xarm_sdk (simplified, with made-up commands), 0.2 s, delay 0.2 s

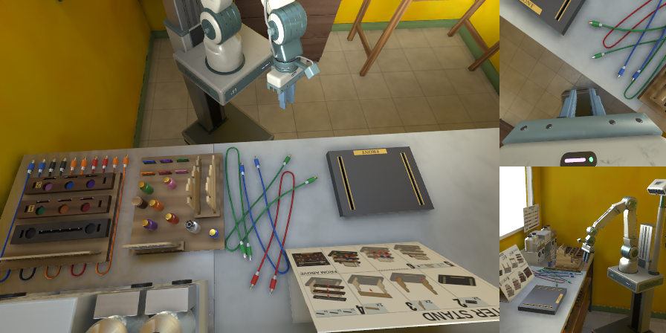R 429 -78 190, 22 -2 -98, -5 -100 1, 24. Base. Camera 655 -492 740, -27 29 -92, 73 69 1
arm.set_servo_cartesian([428.8, -77.7, 190.1, 179.7, -12.5, -2.5])
arm.set_gripper_position(182)
base.move(0.0, 0.0, 0.0)

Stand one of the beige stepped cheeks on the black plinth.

arm.set_servo_cartesian([429.2, -79.0, 190.0, 179.7, -12.5, -2.5])
base.move(36.5, -3.1, -10.0)
